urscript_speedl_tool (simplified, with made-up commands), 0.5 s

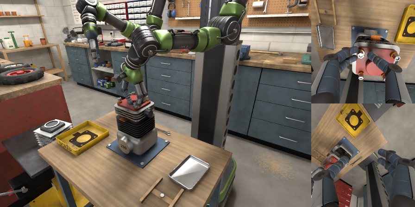R -282 165 833, 0 100 0, -28 0 96, 70, tips 0 -45 145, 12 43 147, -12 43 146. L -95 296 625, -2 100 -2, -79 0 61, 21, tips 0 18 145, 12 -19 147, -12 -21 146. Base. Camera 549, -2 44 90, 100 4 0

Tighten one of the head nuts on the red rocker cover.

right: speedl(in_tool([-0.001, 0.000, 0.000, 0.00, 0.00, 0.00]), a=5)
right: rq_move(113)
right: set_thumb([0.000, 0.000, 0.000])
right: set_index([0.000, 0.000, 0.000])
right: set_middle([0.000, 0.000, 0.000])
left: speedl(in_tool([0.001, 0.000, -0.001, 0.01, -0.02, -0.46]), a=5)
left: rq_move(237)
left: set_thumb([0.000, -0.011, 0.002])
left: set_index([0.000, 0.013, 0.001])
left: set_middle([0.000, 0.013, 0.000])
set_base([0.000, 0.000, 0.000])
